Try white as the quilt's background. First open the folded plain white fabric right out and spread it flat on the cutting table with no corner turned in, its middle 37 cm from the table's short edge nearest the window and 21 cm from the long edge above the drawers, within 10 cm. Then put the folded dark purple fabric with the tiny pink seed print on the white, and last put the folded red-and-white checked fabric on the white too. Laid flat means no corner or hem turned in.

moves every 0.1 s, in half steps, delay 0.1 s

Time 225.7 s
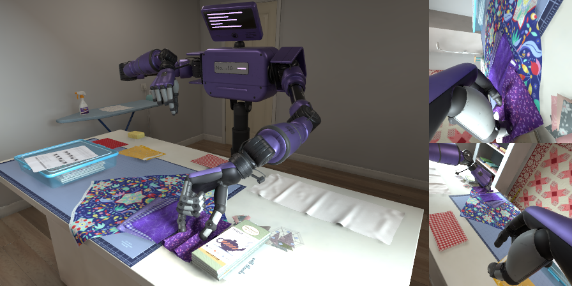C518 R440584655514598489482492402025t526546718i537618720m502576629r482570616l462568604e349539780 L480639452471571436592503461026t524454718i527379720m510424630r483429616l463431604e602581580

L507502500500500500500t503494500i500507500
L510504499t503494500i500508499
L510504499t502494500i500509499
L512506500t502495500i500508499
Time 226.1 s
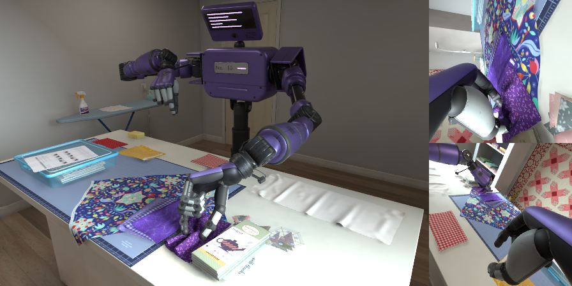C518 R440584655514598489482492402025t526546718i537618720m502576629r482570616l462568604e349539780 L481639452471571435592502461017t524448718i527385720m511424630r483429616l463431604e603581580

L512506500t502494500i500507500
L510506499501500503500t503494500i501507500
L510506499t503494500i501508500
L513506499t503494499i501508499
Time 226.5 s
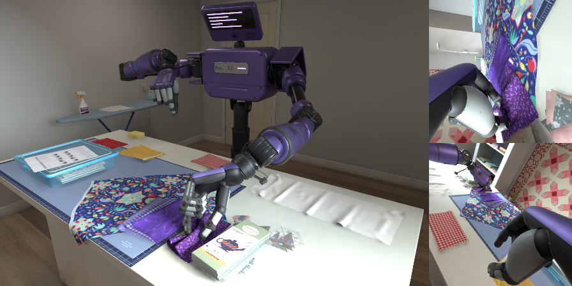C518 R440584655514598489482492402025t526546718i537618720m502576629r482570616l462568604e349539780 L482639451470570436592504461008t524442718i527391721m511424630r483429616l463431604e604582580

L513506499501502498500t503494499i501509499
Rr501500500 L511506498t502494500i501509499
L510506499t502496500i501509499
L513506499t502496500i502509499
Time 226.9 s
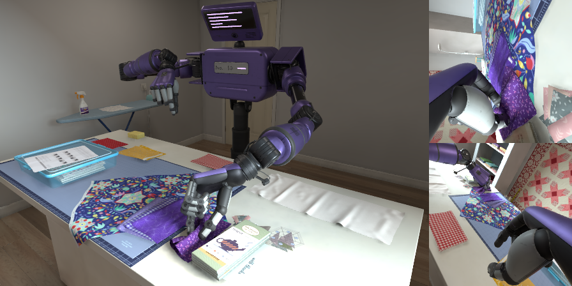C518 R440584655514598489482492402025t526546718i537618720m503576629r482570616l462568604e349539780 L483639451469570436592504460000t525436718i527397721m510424630r483429616l463431604e604581580

L513508499500500500500t502495500i502510499
Rr499500499 L514508497t502494500i501506499
L514508500t502494499
L516508498503500499500t502497499i501509498
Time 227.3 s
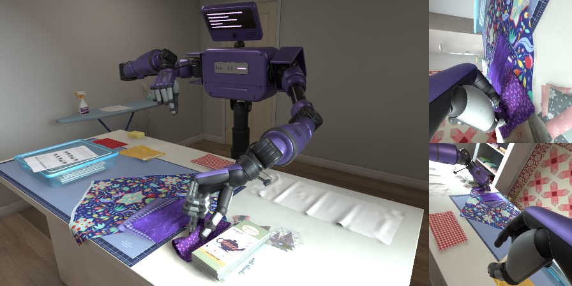C518 R440584655514598489482492402025t526546718i537618720m502576629r482570616l462568604e349539780 L484639451468570436591505460000t524433719i527399722m510424630r483429616l463431604e604582580

L514508497t503486495i503521494m501500497r500500497l501500497
L513508499t504476491i505532489m501501494r500500495l501499495
L510508499500500500500t505469488i506536485r500500495
Li506534486m500500494r500500495l501499496
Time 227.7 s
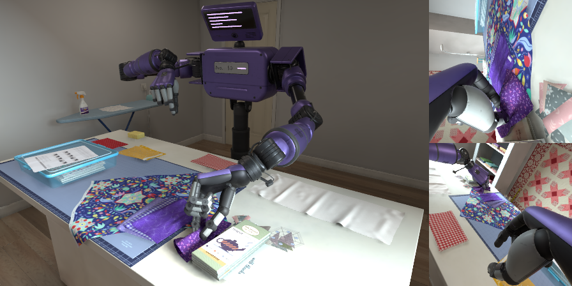C518 R440584655514598489482492402025t526546718i537618720m502576629r482570616l462568604e349539780 L485639450467570437591506459000t524431717i529404721m511425626r483430612l463431601e604581579

Lm500500494r500499495l501499496
L512532503t508475491i491524489m500500494r500499495l501499496
Lm500500495r500499495l500499496
Lt514476492i498525489m500500495r499499495l500499496
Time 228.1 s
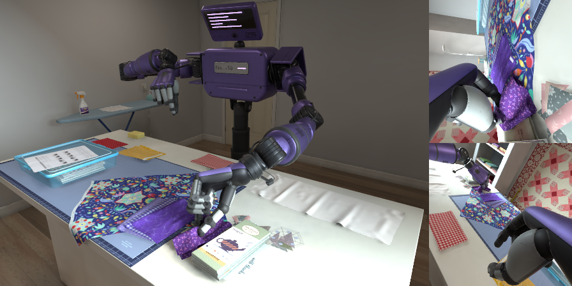C518 R440584655514598489482492402025t526546718i537618720m502576629r482570616l462568604e349539780 L486638451467570437591506459000t513425714i534411719m511425618r483429606l463429595e605581580

Li502527488m500500495r499499495l500499496
Lm500499496r499499496l500499496
Li491510495m500498497r500498497l500499497
Li492508496m500498497r500498498l500499498
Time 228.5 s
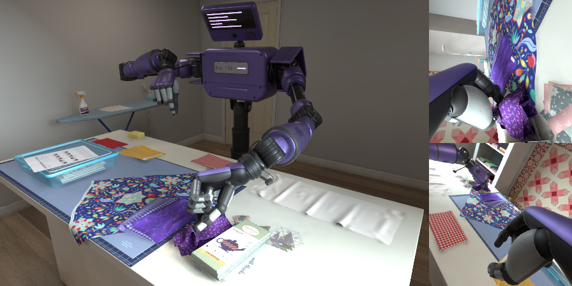C518 R439584655514598489482492402025t526546718i537618720m502576629r482570616l462568604e349539780 L484637450466570437591507459000t515413710i541425714m511423613r483428600l462428590e604581579

Li494510495m500498497r500497498
Li500516492
Lr499498499
Lt519488497
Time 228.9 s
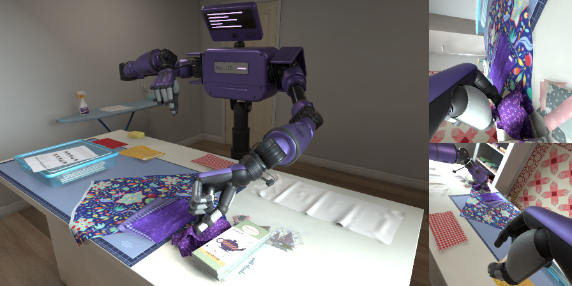C518 R440584655514598489482492402025t526546718i537618720m502576629r482570616l462568604e349539780 L485637450466570437591506459000t513413710i539426714m511421610r483425598l461427589e605581579

Li493505497
hold
Li495508496
L502512501500500500500i501515493
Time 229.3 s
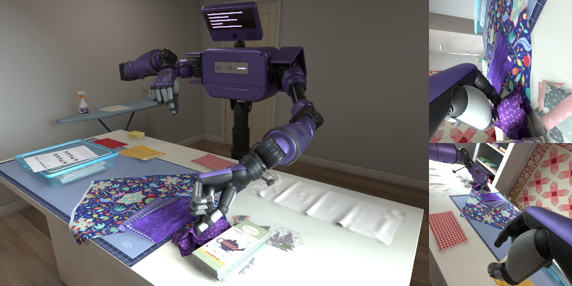C518 R440583655514598489482492402025t526546718i537618720m502576629r482570616l462568604e349539780 L486639450467570437591505459000t505413709i532422715m511420609r482425598l461427589e605581579

hold
L503498502
L502484504
L503472507
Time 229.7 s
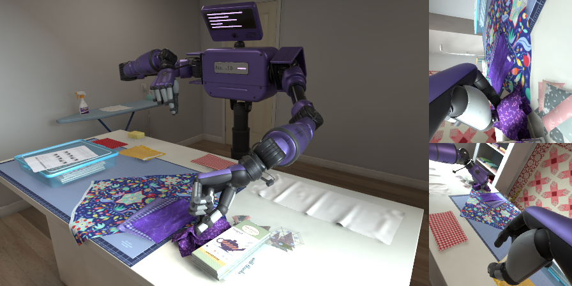C518 R440584655514598489482492402025t526546718i537618720m502576629r482570616l462568604e349539780 L486639450468571437591505459000t505414709i532424714m511420609r482425598l461427589e605581579

L502460508
L501450510t522492500i501509496
L499442509t522498503i500502499m500500498r500498498l500499499
L502436508t521503504i499498501
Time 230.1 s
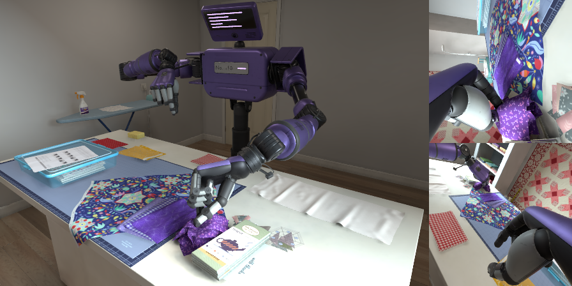C518 R440583655514598489482492402025t526546718i537618720m502576629r482570616l462568604e349539780 L485631452468570437591505459000t505414709i532423714m511420609r482425598l461427589e608579579

L505432508t522503504m500501499r500499499
L503430509m500501500
L502434508t522502504l501501501
Rr501500500 L501456506t522501504i500499500r499501501
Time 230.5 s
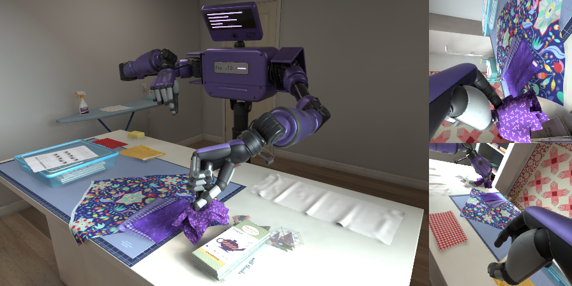C518 R440583655514598489482492402025t526546718i537618720m502576629r482570616l462568604e349539780 L485617453468570437591505459000t505415709i532423715m511420609r483424597l461426588e611575577

L502478504i500500499
Lt522499503i500501500
L502500501
Rr499500500 Lt522502504i499499501r500499499
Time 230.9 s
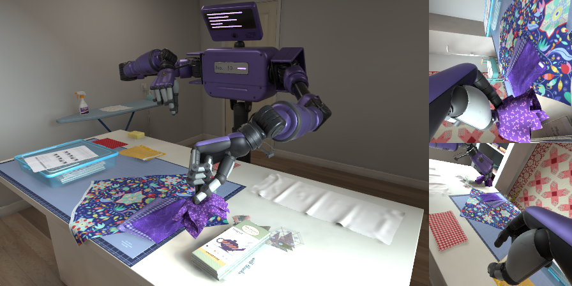C518 R440584655514598489482492402025t526546718i537618720m503576629r483570616l463568604e349539780 L485613453468571437591505459000t505415710i532423715m511420609r482425598l461427589e612572576

Lt522501503
hold
Lm500501500
hold
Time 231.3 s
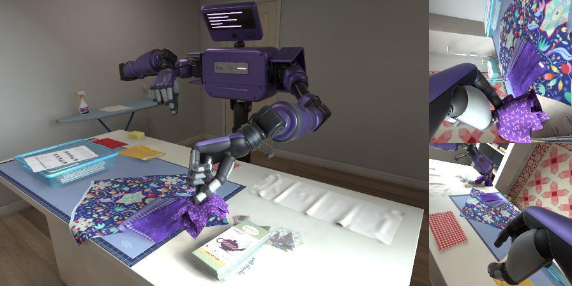C518 R440584655514598489482492402025t526546718i537618720m502576629r482570616l462568604e349539780 L485613453468571437591505459000t505415710i532424715m511420609r482424597l461427589e612572576

hold
hold
hold
hold
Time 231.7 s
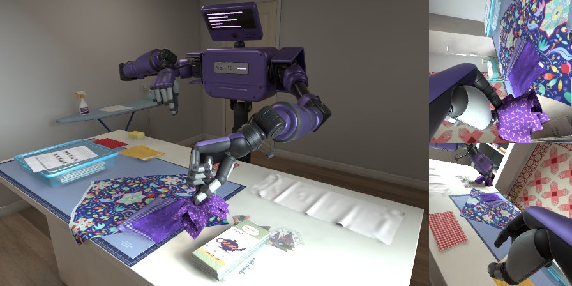C518 R440584655514598489482492402025t526546718i537618720m502576629r482570616l462568604e349539780 L485613453468571437591505459000t505415710i532424715m511421609r482424597l461427589e612572576

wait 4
L526462519500500500500
L549430534501502498500
L574418536t522497502i500502499
L587436531504504498500t523494501i501505498
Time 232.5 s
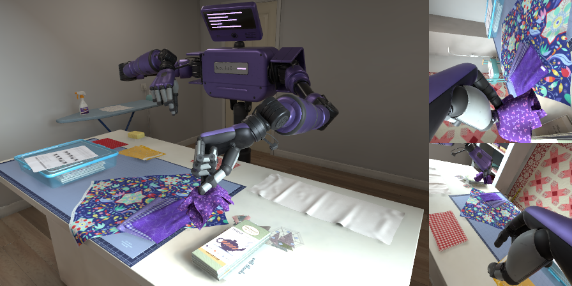C518 R440584655514598490482492402025t526546718i537618720m502576629r482570616l462568604e349539780 L491604458468570437591504459000t505415710i532424715m511421609r482424597l461427589e620571576

L597468516t522491500i501508497
L605490504t523489498i502511495
L612502501t523486496i502514493
L613498502504502501500t523484496i503515492
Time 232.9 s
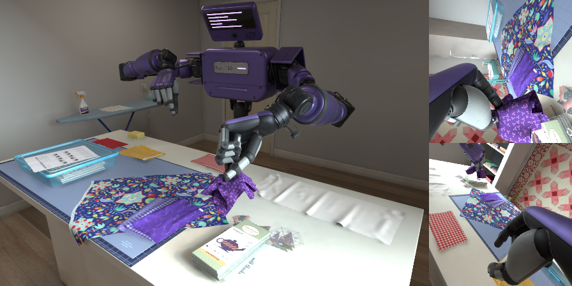C518 R439584655514598489482492402025t526546718i537618720m502576629r482570616l462568604e349539780 L511598462468571437591503458000t506416710i532424715m511420609r482424597l461427589e638569578

L612498504506502499500
L610500503i500513494
L610502503504502498500
L612500504504502498500
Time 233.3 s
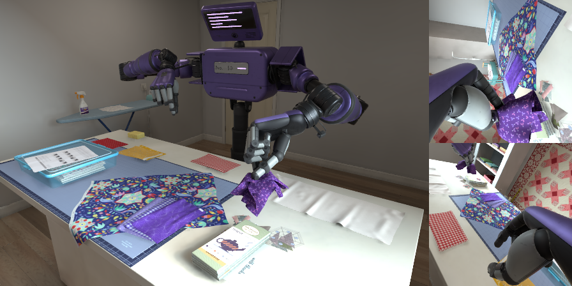C518 R440584655514598489482492402025t526546718i537618720m502576629r482570616l462568604e349539780 L534598463467571438590504457000t505415710i532425715m511421609r482424597l461427589e655568584

L614500505
L612500504505500496500
L612502504
L612502504
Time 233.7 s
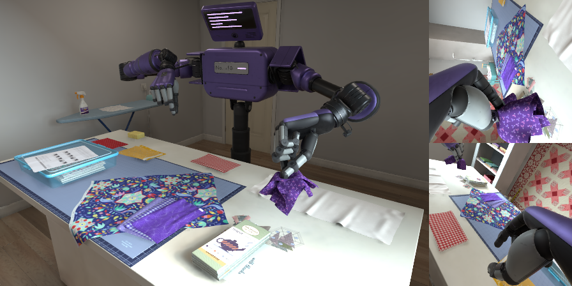C518 R440584655514598489482492402025t526546718i537618720m502576629r482570616l462568604e349539780 L557598464466572439590504456000t506415710i533425715m511421609r482424597l461427589e670565590

L613504507504502498500
L613502507
L613502507505500496500
L613508507505500496500
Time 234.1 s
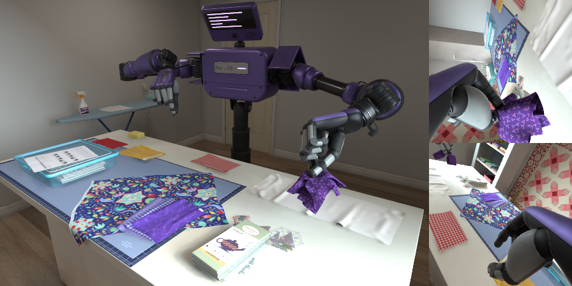C518 R440584655514598489482492402025t526546718i537618720m502576629r482570616l462568604e349539780 L580598465466572440589505455000t506415710i533425715m511421609r482424597l461427589e683560596

Rr501500500 L608526511
L599548517
L582570525e512502508
L567580529e508504505
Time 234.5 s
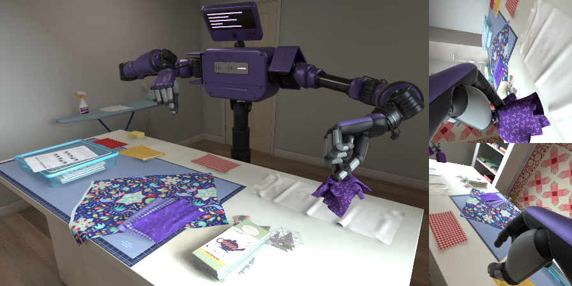C518 R440584655514598489482492402025t526546718i537618720m503576629r482570616l462568604e349539780 L600604467466573441589505454000t506415710i533425715m511421609r482424597l461427589e693555603

Rr499500500 L552568534506500494500e497518501
L541546536512500493500e487522491
L535532537515500491500e482522488
L530528539513500492500e483526486
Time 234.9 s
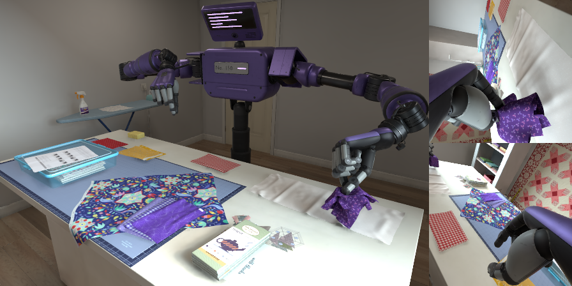C518 R440584655514598489482492402025t526546718i537618720m502576629r482570616l462568604e349539780 L610618473467576444589505455000t506415710i533425715m511421609r482424597l461427589e699550608

L529528536513500492500e482530488
L529530533512500493500
L525528531510500495500
L524530530512500493500
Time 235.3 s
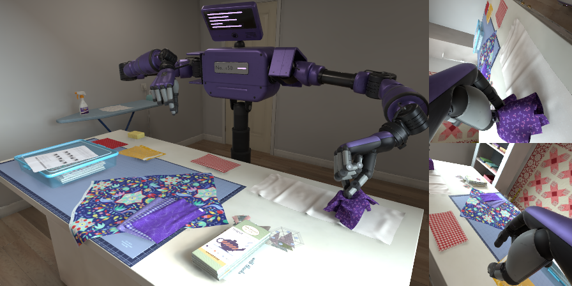C518 R440584655514598489482492402025t526546718i537618720m502576629r482570616l462568604e349539780 L615624480471582451589504455000t506415710i533425715m511421609r482424597l461427589e700547609

L521528526512500493500
L520526525509500494500
L516526523507500497500t522486497i501511494
L512524518504500498500t521493500i500505497m501500499l501499499
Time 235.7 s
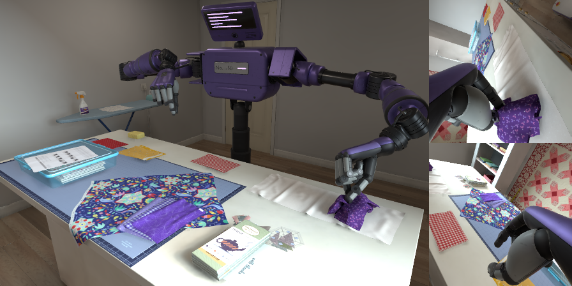C518 R440584655514598489482492402025t526546718i537618720m502576629r482570616l462568604e349539780 L619631485475587457590504456000t506415710i533425715m511421609r482424597l461427589e701547610

L512522515504500498500t521499503i499499501r500499498
L510522514503500495500t522497502i500501500r500499499
L507514512t521500503i499499501l501501500
Lt522498502i500501499m500501500r500500501l501501501
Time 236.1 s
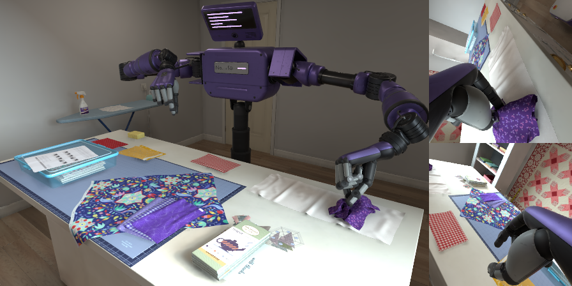C518 R440584655514598489482492402025t526546718i537618720m502576629r482570616l462568604e349539780 L620636487477588459590503456000t506416711i532424715m512420609r482424596l461426588e701547610

Li500501500
hold
hold
Lm500501501
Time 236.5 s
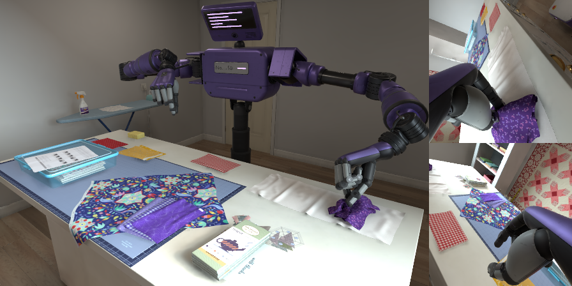C518 R440584655514598489482492402025t526546718i537618720m502576629r482570616l462568604e349539780 L620637487477588459590503456000t506416711i532424715m511420609r483424597l461427589e701547610

L506498506r499500500
L507498507
hold
hold
hold
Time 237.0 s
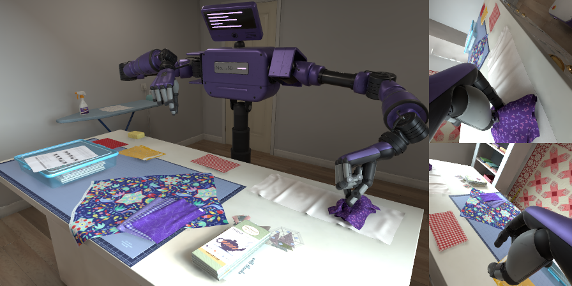C518 R440584655514598489482492402025t526546718i537618720m502576629r482570616l462568604e349539780 L621637487477588459590503456000t506416711i532424715m511421609r482424598l461427589e701547610

Lt518502503i499495501m500501502r500501501l501501501
Lt516522506i496473506m500504506r500501503l502503506
Lt517541508i494446508m500501511r500502509l502504511
Lt511552507i494437507m500501512r500503510l501502509
Rr501500500 Lt511538502i497464499m500500508l501501505
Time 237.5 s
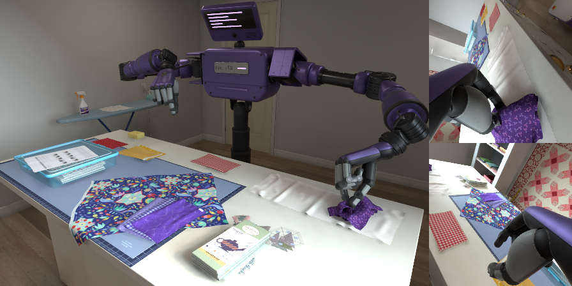C518 R440584655514598489482492402025t526546718i537618720m502576629r482570616l462568604e349539780 L621637487477588459590503456000t516436716i529399721m511424616r482426603l462430595e701547610

Lt507521500i499489497m499500504r500500503l501500503
Lt506506499i500500498m499500507r500500504l501500503
Ll501500503
Rr499500500 Lr500500503l501500503
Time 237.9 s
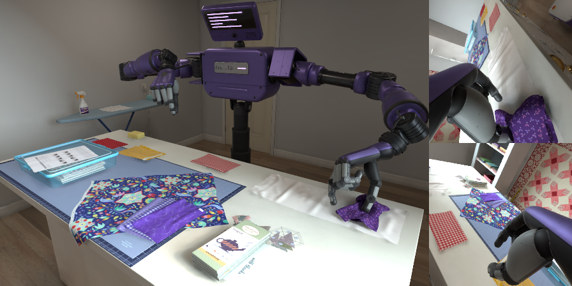C518 R440584655514598489482492402025t526546718i537618720m503576629r483570616l463568604e349539780 L621637487477588459590503456052t526473718i526365719m511423625r482428610l462431601e701547610

Lr500501503l501501502
hold
hold
Lr500501501
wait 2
L506480509
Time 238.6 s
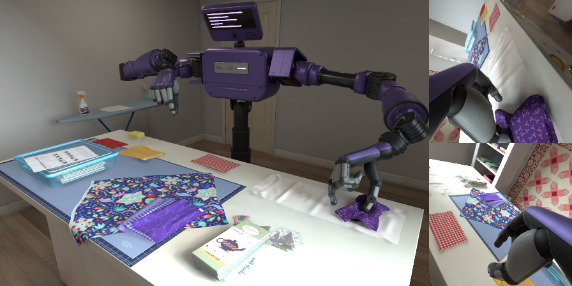C518 R440584655514598489482492402025t526546718i537618720m502576629r482570616l462568604e349539780 L621637487477588459590503456051t526472717i526365719m510424629r483430615l463432604e701547610

L510462514
L511450517
L507448522
L501438527
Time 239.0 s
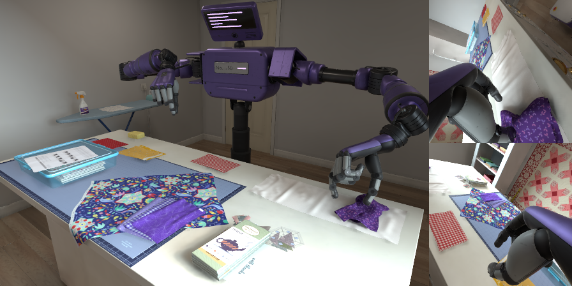C518 R440584655514598489482492402025t526546718i537618720m502576629r482570616l462568604e349539780 L621629489477588458590502456051t526472717i526365719m510424629r483430615l463432604e703541611

L495424533
L490414541
L489416543
L491448528
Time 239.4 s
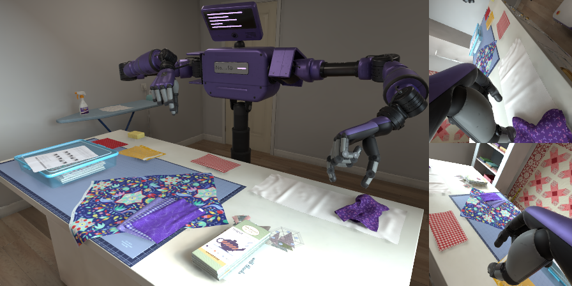C518 R440584655514598490482492402025t526546718i537618720m502576629r482570616l462568604e349539780 L620613496478588458590502457051t526472717i526365719m510424629r483430615l463432604e706527616

L497482512
hold
hold
L501498506501502503500
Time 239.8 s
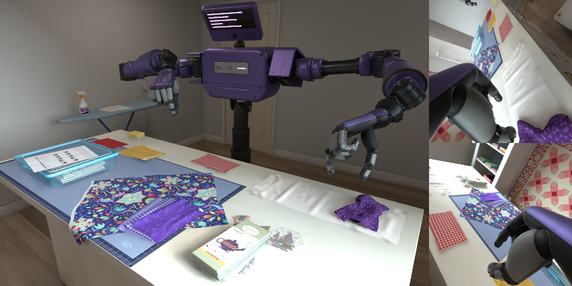C518 R440584654514598489482492402025t526546718i537618720m502576629r482570616l462568604e349539780 L619609497478588459590502456051t526472717i526365719m510424629r483430615l463432604e708522618

L502496508
L503500507504494501500t500509500i500491500
L503506502510480499500t500517500i500483500
L506506499513470499500i500484500
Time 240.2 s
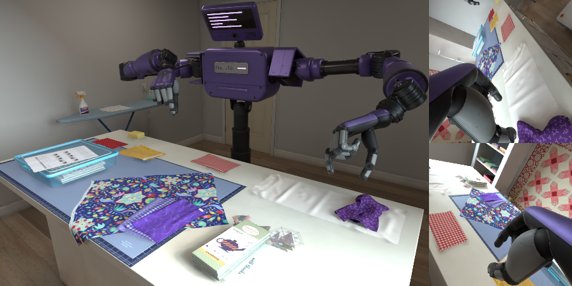C518 R440584655514598489482492402025t526546718i537618720m502576629r482570616l462568604e349539780 L619609497478589460592504460059t526477717i526360719m510424629r483430615l463432604e707523618

L507504500513466499500
L508504498513466499500
L508506498513468499500
L509508497513468499500
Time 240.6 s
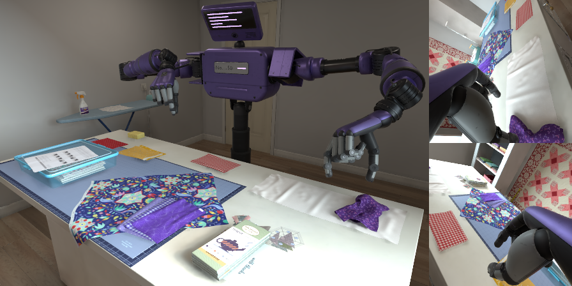C518 R440584655514598489482492402025t526546718i537618720m502576629r482570616l462568604e349539780 L621612496490594467599505485077t526489717i526347719m510424629r483430615l463432604e708519619

Rr501500500 L509506497512468500500
L507504497510468499500e492536483
L507504497510468499500
L507508497510468499500
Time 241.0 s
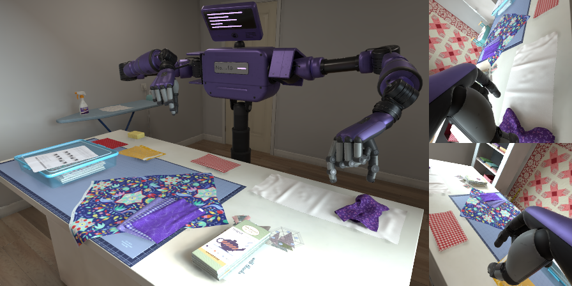C518 R440584655514598489482492402025t526546718i537618720m503576629r482570616l462568604e349539780 L623614494498597476599504511077t526489717i526347719m510424629r483430615l463432604e707518619

Rr499500499 L509510497512468500500
L508512498511468502500
L511516498509468504500
L508520498510468507500
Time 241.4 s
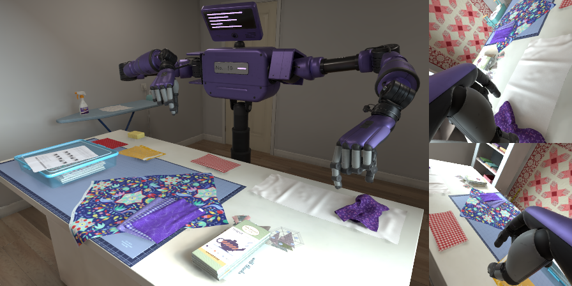C518 R440584655514598489482492402025t526546718i537618720m502576629r482570616l462568604e349539780 L625617493503599488593502536077t526489717i526347719m510424629r483430615l463432604e706516618

L508522498510468507500
L507522500508468505500
L506522502508468505500
L505522503506476506500
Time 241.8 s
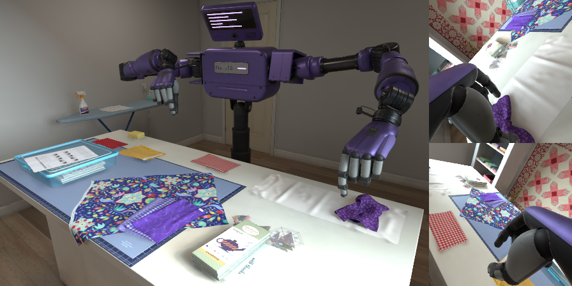C518 R440584655514598489482492402025t526546718i537618720m502576629r482570616l462568604e349539780 L626622492501600498581501559077t526489717i526347719m510424629r483430615l463432604e706515617

L504526505501488503500
L503532507
L502532508
L500530507
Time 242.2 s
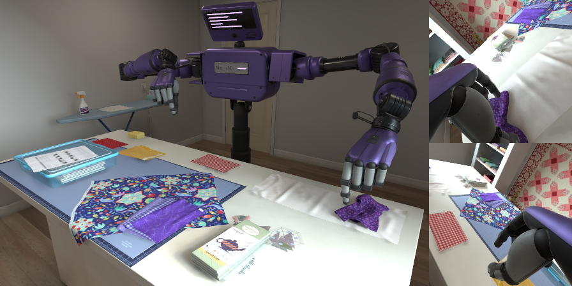C518 R440584655514598489482492402025t526546718i537618720m502576629r482570616l462568604e349539780 L627629492499600500575501566077t526489717i526347719m510424629r483430615l463432604e705515616

L499530509
L501524510
L502510508
hold
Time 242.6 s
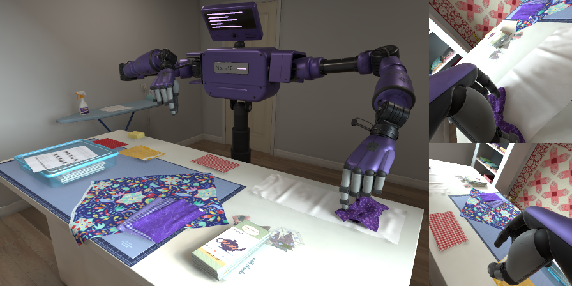C518 R440584655514598489482492402025t526546718i537618720m502576629r482570616l462568604e349539780 L627635492499600500575501566077t526489717i526347719m510424629r483430615l463432604e705519615

L499494509
L499496509500502500500
hold
hold
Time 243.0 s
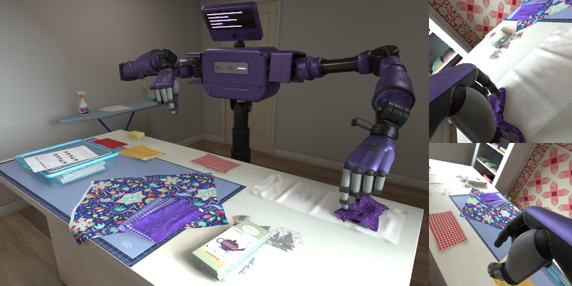C518 R440584655514598489482492402025t526546718i537618720m502576629r482570616l462568604e349539780 L627635492499600500575501566077t526489717i526347719m510424629r483430615l463432604e705519615

L501498510
L499500509
L499504509
L499506509
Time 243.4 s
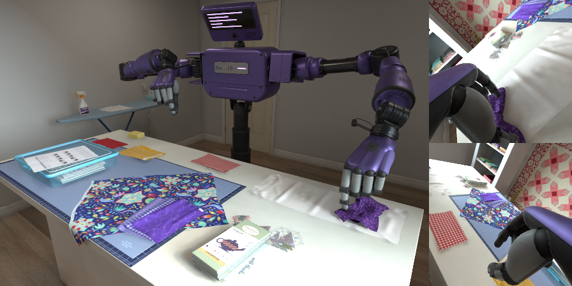C518 R440584655514598489482492402025t526546718i537618720m502576629r482570616l462568604e349539780 L627635492499600500575501566077t526489717i526347719m510424629r483430615l463432604e705519615

L501504510
L501504510
L501504510
L499504509
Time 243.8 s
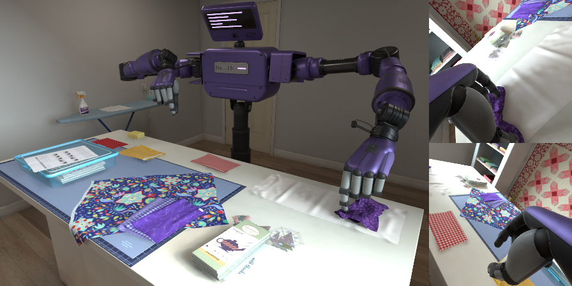C518 R440584655514598489482492402025t526546718i537618720m502576629r482570616l462568604e349539780 L627637492499600500575501566077t526489717i526347719m510424629r483430615l463432604e705520615

L499502509
L501500510t500501501
Rr501500500
hold
